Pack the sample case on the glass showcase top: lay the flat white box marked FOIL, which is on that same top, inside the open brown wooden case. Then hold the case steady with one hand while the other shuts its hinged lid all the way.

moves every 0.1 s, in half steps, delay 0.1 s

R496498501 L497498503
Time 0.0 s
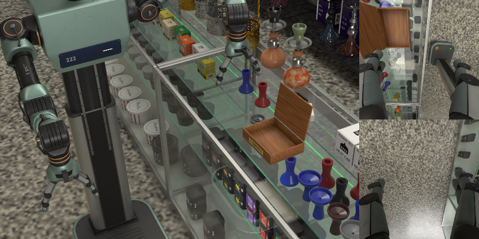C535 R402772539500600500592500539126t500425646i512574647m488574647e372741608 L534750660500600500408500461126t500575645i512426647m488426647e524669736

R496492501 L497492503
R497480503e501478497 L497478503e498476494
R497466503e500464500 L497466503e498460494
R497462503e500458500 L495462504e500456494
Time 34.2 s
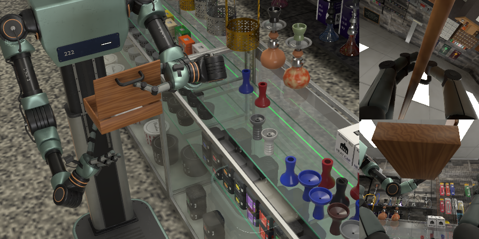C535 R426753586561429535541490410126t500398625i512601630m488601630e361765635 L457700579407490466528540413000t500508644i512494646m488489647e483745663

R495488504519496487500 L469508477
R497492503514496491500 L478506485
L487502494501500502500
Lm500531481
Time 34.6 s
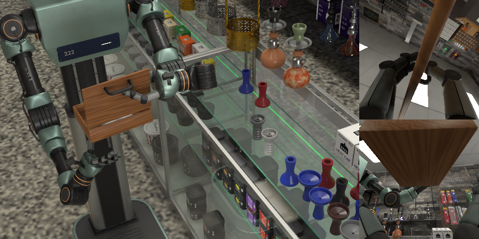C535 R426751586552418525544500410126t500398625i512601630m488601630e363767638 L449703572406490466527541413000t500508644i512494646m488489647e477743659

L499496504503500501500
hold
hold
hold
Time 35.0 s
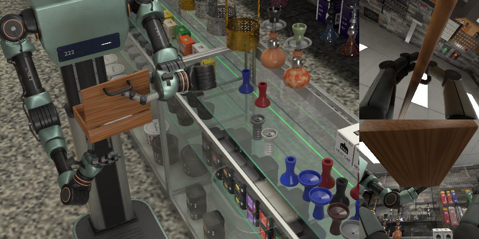C535 R426750586552418525544500410126t500398625i512601630m488601630e364767638 L449703572406490466527541413000t500508644i512494646m488489647e477743659

hold
R498496505 L499496504
R496494508 L502496506503500503500
hold
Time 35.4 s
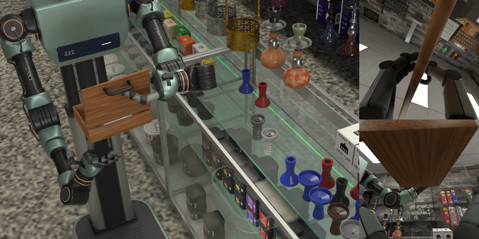C535 R425750586552418525544500410126t500398625i512601630m488601630e364767638 L449703572406490466527541413000t500508644i512494646m488489647e477743659

L499496504
hold
hold
R508484510502500499500t500505504i500495503m500495503 Lt500477487i500514494
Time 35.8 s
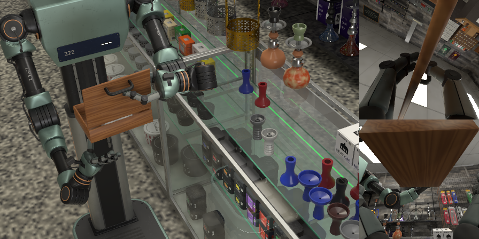C535 R425750587552418525544500410126t500398625i512601630m488601630e363767639 L450703572407490466527542413000t500508644i512494646m488489647e477744659

R519470517
R525460523502500499500t500505504i500495503m500495503
R528456524504500499500t500501501i500499501m500499501
R524462521t500506504i500495503m500495503
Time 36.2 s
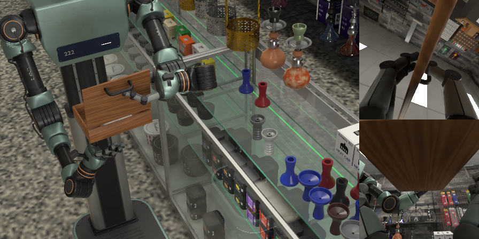C535 R429744589552418524544501410126t500402629i512596633m488596633e365769643 L449703572406490466527542413000t500508645i512494646m488489647e477743659

R522466515t500501501i500498501m500498501
R517470511501498502500t500505503i500495503m500495503
R512474509t500499500i500502499m500502499
R506484506500500500500 Lm500532480
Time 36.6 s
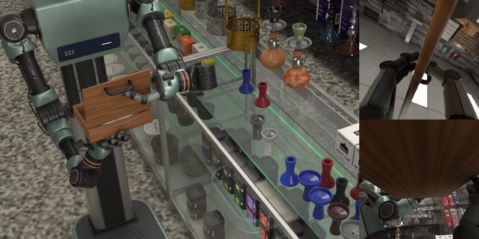C535 R434737592552418523545503411126t500406632i512593635m488592635e368770648 L450703572406490466527542413000t500508645i512494647m488489647e477743659

Ri500503498m500503498
hold
hold
R497498503t500509507i500492505m500492505
Rt500513509i500488508m500488508
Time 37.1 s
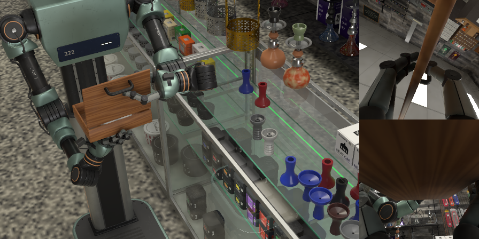C535 R435736592552418523545503410126t500404631i512596633m488595633e368770649 L450703572406490466527542413000t500508645i512494647m488489647e477743659

Rt500513509i500488508m500488508
Rt500512508i500504497m500488508
Rt500498499m500488507
Rt500499500i500502499m500497502
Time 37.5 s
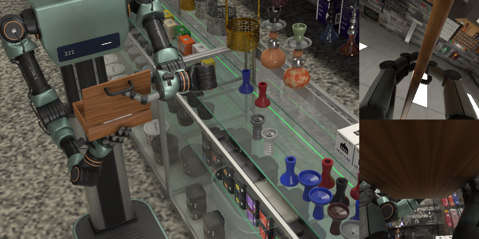C535 R435737592552418523545503411126t500414639i512588638m488584640e368770649 L450703572406490466527542413000t500508645i512494647m488489647e477743659

Rt500509504i500488507m500493503
Rt500522509i500479511m500488504
Rt500530510i500475511m500481506
Ri500481508m500481507
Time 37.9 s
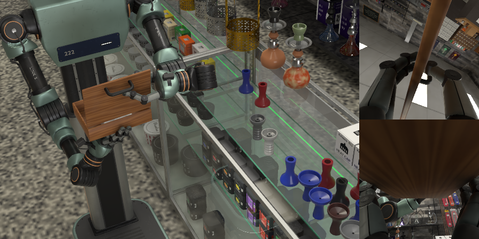C535 R435737592552418523545503410126t500415640i512586639m488581642e368770649 L450703572407490466527542413000t500508645i512494647m488490647e477743659

Rt500527509m500480506
Rm500480507
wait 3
L498498505496498495500t500488494i500507497m500517491
L500498506493496492500t500501500i500501500m500501500
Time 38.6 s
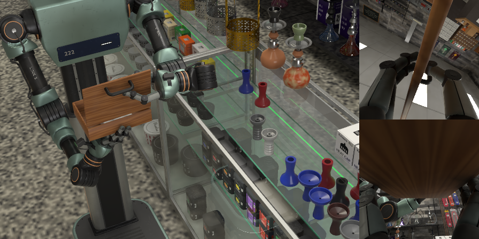C535 R435737592552417523544503410126t500417640i512584640m488580642e368770649 L450703572407490466527542413000t500509645i512494647m488490647e477743659

Ri500484507 L501498508490494489500t500501500i500499500m500498500
L503498508489494487500t500502500i500497500m500497500
L503498508488494485500t500502500i500496500m500496500
L503498508488494485500t500507500i500490499m500493500
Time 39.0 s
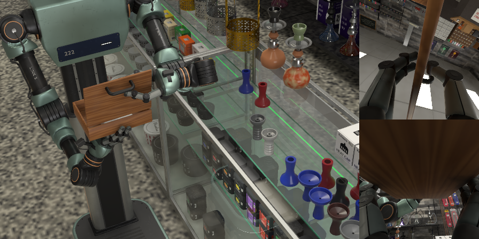C535 R435737592552417523544503410126t500417640i512584640m488581642e368770649 L450703573407496463534533412005t500512645i512491647m488488647e478744659

L503498508488494485500t500508500m500495500
L503498508489494487500t500505500i500494500
L500498506490496491500
L500498506494496494500
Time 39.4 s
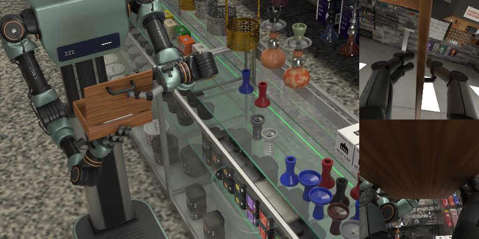C535 R435737592552418523545503411126t500417640i512584640m488581642e368770649 L451703574409502459541521411019t500519645i512483647m488483647e478744660

Rt500527509i500485506m500479507 L499498504496498495500
Lm500501500
hold
hold
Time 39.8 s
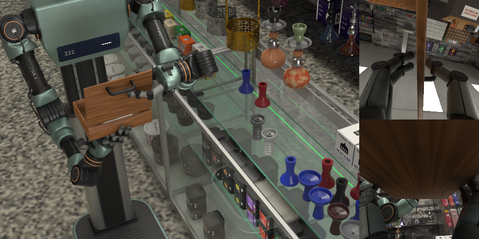C535 R435737592552418523545503411126t500417640i512584639m488581642e368770649 L452703574409503458542518411019t500519645i512483647m488483647e478744660

hold
hold
L496496506
hold
L497498503
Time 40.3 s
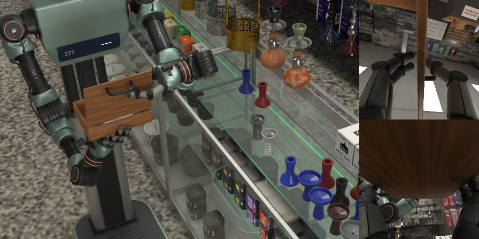C535 R435737592552418523545503411126t500417640i512584639m488581642e368770649 L452703574409503458542518411019t500519645i512483647m488483647e478745660

hold
Rt500528509i500487506m500478507
Lt500503501i500496500m500496500
L503500503494498502500
L510500503489498504500t500503500
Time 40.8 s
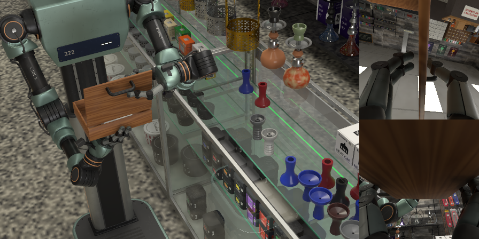C535 R435737592552418523545503411126t500418641i512584639m488581642e368770649 L451703574409503458542518411021t500520646i512481647m488482647e478745660

L506498506485500501500
L500496513483502495500
L495494521480504490500
L492492526476506487500
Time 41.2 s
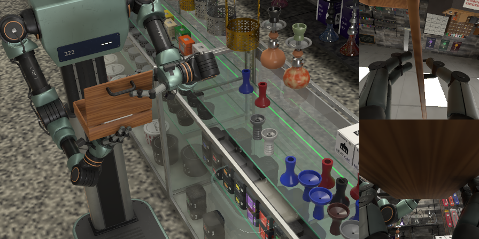C535 R435737592552418523545503411126t500418641i512584639m488581642e368770649 L453703575409499458542508410026t500522645i512479647m488480647e479746662

L492492530473508484500
L492494532473510482500
Rt500527509m500477508 L495494534472512480500
L497494533474514480500
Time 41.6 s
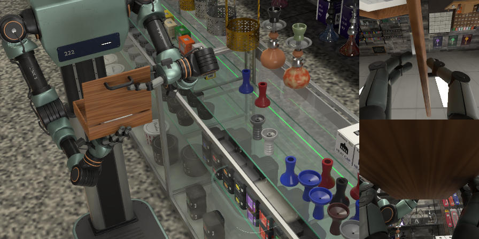C535 R435737592552418523545503411126t500418641i512584639m488581642e368770649 L451702580407502462537488408026t500522645i512479647m488479647e480746662

L497496533476514479500
L495498534478514478500
L496498535477512476500
L496500535476512474500
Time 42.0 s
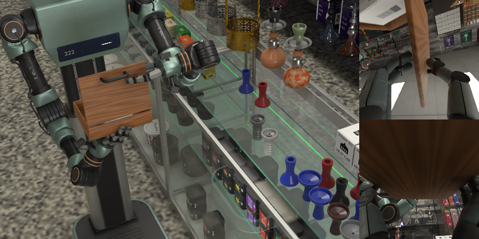C535 R435737592552418523545503411126t500418641i512584639m488581642e368770649 L451702587405512471523464409026t500522645i512479647m488479647e481745662

L496504535479510476500
L496506535479510476500
L496508535478510474500
L496508535478508474500
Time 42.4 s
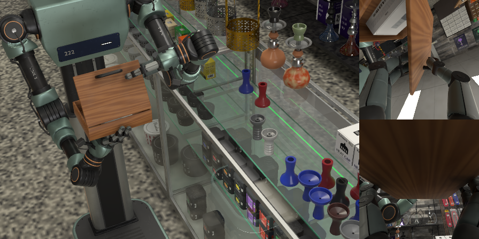C535 R435737592552418523545503411126t500418641i512584639m488581642e368770649 L450704594406525475508447416026t500522645i512479647m488479647e482744662

Ri500487506m500476508 L496512535476504474500
L496516535475504477500
L496518535475502477500m500500499
L495520534473500478500
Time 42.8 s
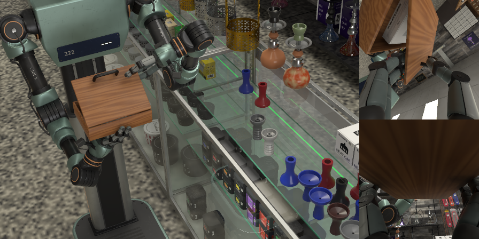C535 R435737592552418523544503410126t500418641i512584639m488581642e368770649 L450708601411537473494433426026t500522645i512479647m488479647e482746664

L494522532470500481500
L493526528471500483500
L493526522472498487500
L493524517474498488500
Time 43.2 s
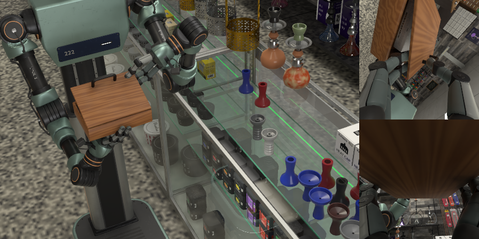C535 R435737592552418523544503410126t500418641i512584639m488581642e368770649 L449713607417542464485420442027t500522645i512479647m488478646e482753670

L495522515477500489500m500501500
L496516512482500491500
L502510512485500493500
Ri500488506m500475509 L508504512487500494500m500502500
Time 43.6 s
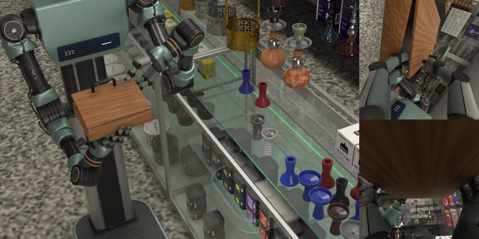C535 R435737592552417523544503410126t500418641i512584639m488581642e368770649 L449718609420542456479413455027t500522645i512479647m488478647e480759676

L514502514487500494500
L515500514487500494500
L514502514490500495500
L512504515490500495500m500501499
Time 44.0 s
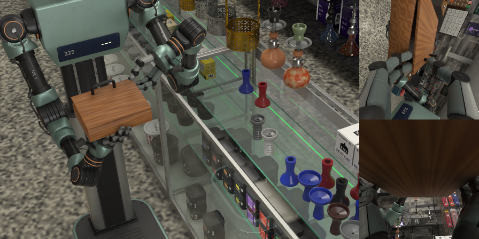C535 R435737592552417523544503410126t500418641i512585639m488582642e368770648 L451719611422541453475411462026t500522645i512479647m488479647e485760681

L509508514490500495500
L507512513490500495500
L505514509492500496500m500499500
L503516508
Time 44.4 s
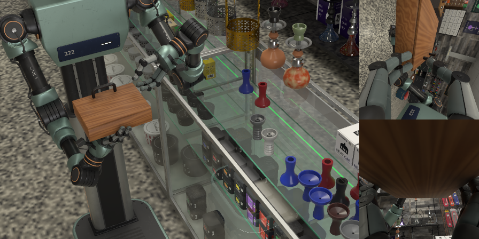C535 R435737592552418523545503411126t500418641i512585639m488582642e368770648 L454721613424541450472409469026t500522645i512479647m488480646e489761688

L499518504497500499500
L497520503
L495518504
L495516504
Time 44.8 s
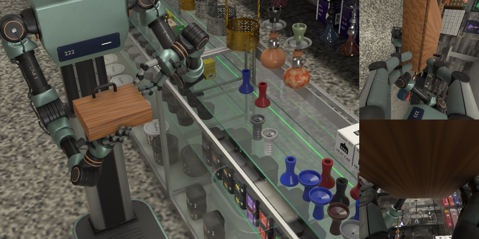C535 R435737592552418523545503411126t500418641i512585639m488582642e368770648 L455725613424540449471409471026t500522645i512479647m488479646e489763692

hold
Ri500488506m500473508
hold
hold
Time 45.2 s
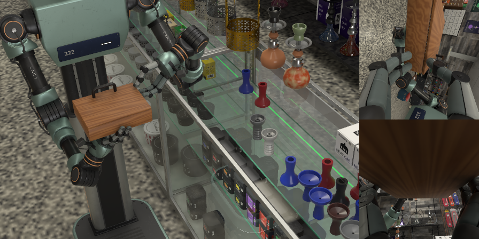C535 R435737592552418523545503411126t500418641i512585639m488581642e368770648 L454727614424540449471409471026t500522645i512479647m488479646e488765693

L504500505496500506500t500509500i500492500m500491501
L510500509491500512500t500517500i500483500m500483501
L514504514487498517500t500524500i500476500m500476500
L511508519483498523500t500521500i500478500m500478500
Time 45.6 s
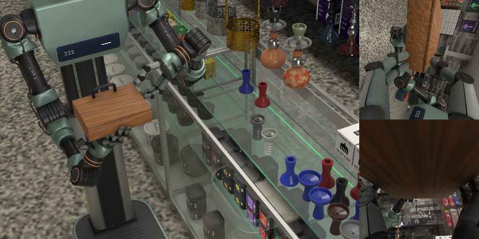C535 R435737592552417523545503411126t500418641i512585639m488581642e368770648 L456727614422534447476406475047t500533646i512469647m488469647e491765698

L507514521480498528500
L504518518480498528500
L501518515480496528500
L498514513481496524500
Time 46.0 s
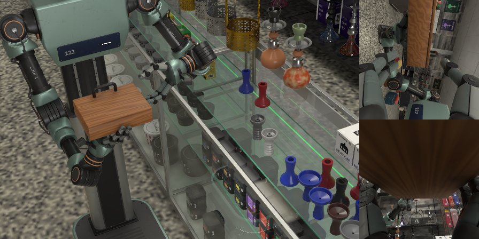C535 R435737592552418523545503411126t500418641i512585639m488581642e368770648 L458730618419511443496401488081t500550646i512451647m488451647e495766716

L500512511485498518500
L499508509495498515500
L498504505514500521500
L497500503535502528500
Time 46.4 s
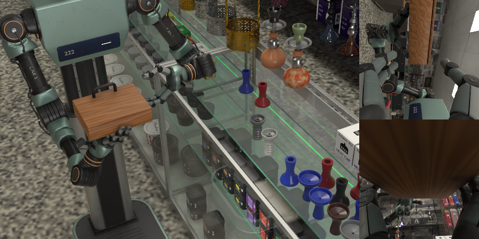C535 R435737592552418523545503411126t500418641i512585639m488581642e368770648 L458732619420495440510401494082t500550646i512451647m488451647e492768725

L497498503557504541500
L497496503576504554500
L497498503585506561500
L497498503588506564500
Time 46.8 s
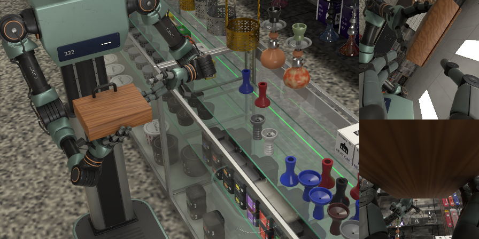C535 R435737592552418523545503411126t500418641i512585639m488581642e368770648 L458733619420495441536416459082t500550646i512451647m488451647e492768725

L499498503591506566500
L499498503591504566500
L497498503591504566500
L497498503591506566500
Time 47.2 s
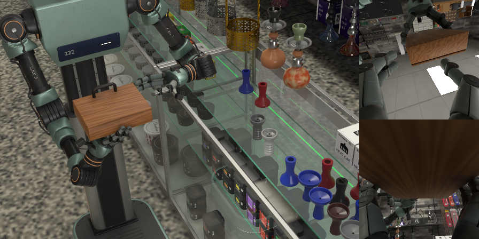C535 R435737592552418523545503410126t500418641i512585639m488581642e368770648 L458733619420495441560492420082t500550646i512451647m488451647e492768725

L497496503589506566500
L496496501592506567500
L496498501590506564500
L499498503590506564500
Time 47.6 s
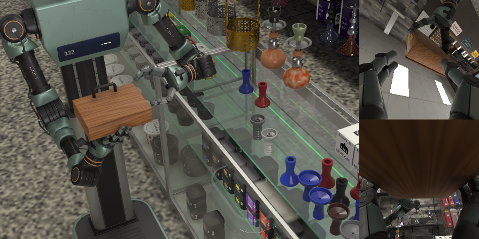C535 R435737592552418523545503410126t500418641i512585639m488581642e368770648 L458732619419495441541567438082t500550646i512451647m488451647e492768725

Rt500526509i500489506m500472509 L499498503583504560500
L497498503574504554500
L497498503560504543500
L494498502543502532500
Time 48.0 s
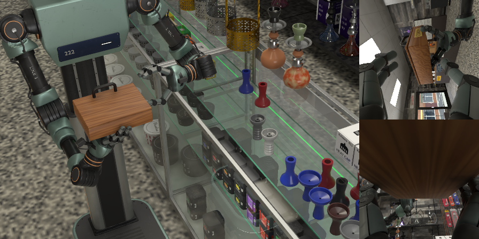C535 R435737592552418523545503411126t500417641i512585639m488581642e368770648 L458733619419495441503599488082t500550646i512451647m488451647e492768725

L485496493526500519500
L473496484
L462494477
L459496474
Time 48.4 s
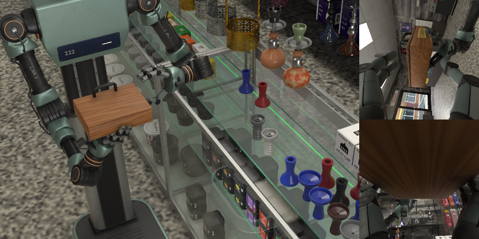C535 R435737592552418523545503410126t500417641i512585639m488581642e368770648 L455732617420495441491600504082t500550646i512451647m488451647e488770722

L457496473
L460496476
L464496481
Ri500490505 L474496486
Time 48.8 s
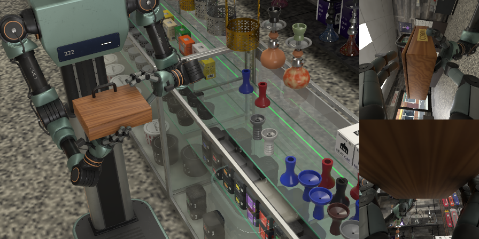C535 R435737592552417523545503411126t500417641i512585639m488581642e368770648 L447732611419495441491600503082t500550646i512451647m488451647e473775711

L485496493
hold
hold
hold
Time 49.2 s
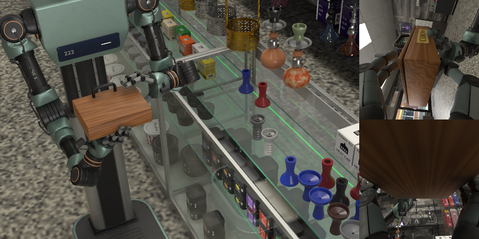C535 R435737592552417523545503411126t500417641i512585639m488581642e368770648 L444732609420495441492600503082t500550646i512451647m488451647e467775707

hold
Lt500495500i500503500m500503500
Lt500487500i500511500m500511500
Lm500511500
Li500511500m500511500
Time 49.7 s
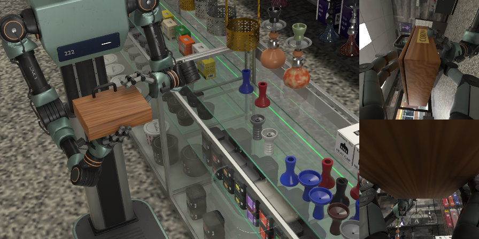C535 R435737592552418523545503410126t500417641i512585639m488581642e368770648 L444732609419495441492600503075t500546646i512454647m488454647e467775707

Lt500491500i500512500m500512500
Lt500489500i500512500m500512500
Lt500488500i500513500m500512500
Lt500496499i500503499m500503499
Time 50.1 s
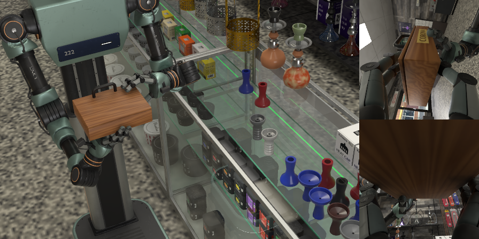C535 R435737592552418523545503410126t500417641i512585639m488581642e368770648 L444732609419495441492600503049t500534646i512467647m488467647e467775707

Lt500485495i500511496m500511496
Lt500474490i500519493m500519493
Lt500471489i500521493m500521493
Lt500470489i500523494m500523494
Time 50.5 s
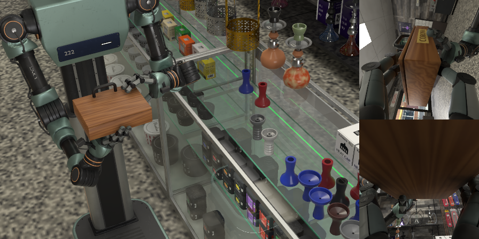C535 R435737592552418523545503411126t500417641i512585639m488581642e368770648 L444732609420495441492600503047t500532645i512469646m488469646e467775707

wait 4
Rt500527509i500491504m500472509 L499498504
hold
hold
Rt500520507i500494503m500479507
Rt500506503i500498501m500493503 L499498503
Rt500499500i500501500m500501500
Rt500498499i500502499m500502499
Rt500497498i500503498m500503498
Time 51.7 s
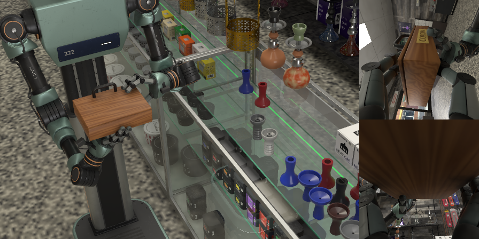C535 R435737592552418523544503410126t500415640i512587638m488583641e368770648 L444732609419495441492600503046t500532645i512469646m488469646e467775707

Rt500497497i500504497m500503497
Rt500487489i500514492m500515490
Rt500485487i500515491
Rt500489491i500514490
